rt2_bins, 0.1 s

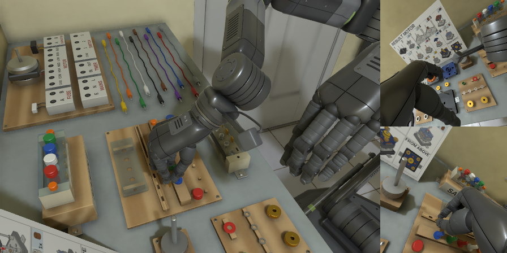R 671 -161 67, 9 -2 -100, 95 -29 9, 0, tips 15 38 125, 17 51 125, 7 44 66, -10 40 59, -21 40 53. L 531 13 240, 0 0 -100, -100 0 0, 96, tips 15 12 123, 21 -106 124, 4 -106 125, -13 -107 122, -28 -104 102. Camera 825 158 517, -39 -63 -67, -86 51 2

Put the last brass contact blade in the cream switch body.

0 110 126 132 128 128 128 255 128 128 128 128 128 128 128 129 127 128 128 128 128 128 128 128 128 128 128 128 128 0 128 128 128 128 128 128 128 128 128 128 128 128 128 128 128
